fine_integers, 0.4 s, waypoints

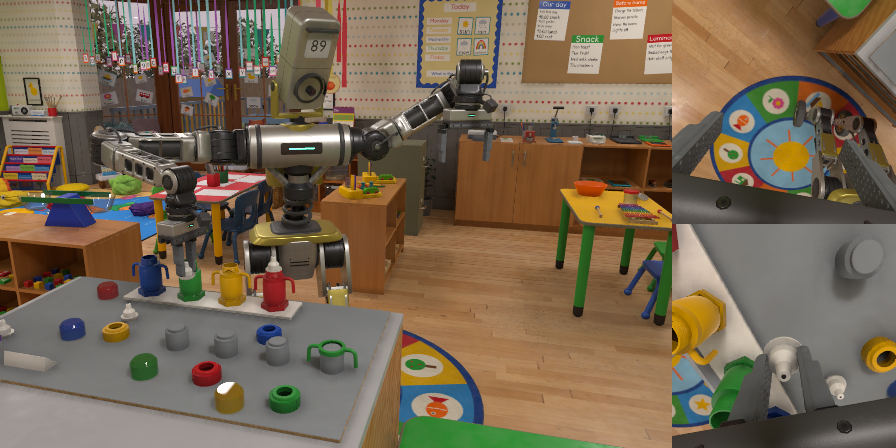R 383 -317 138, 0 0 -100, 78 -63 0, 25. L 337 386 370, 0 0 -100, 0 -100 0, 110. Base. Camera 1593 -222 571, -94 20 -27, 21 98 0
38281,-31726,13776,28324,13525,41,2518,33713,38597,37028,-31412,-6,6,11000,0,0,0

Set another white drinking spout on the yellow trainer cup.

33955,-23821,16018,28373,13549,13,2024,33742,38585,37035,-31416,-6,-1,11000,-1,1,1
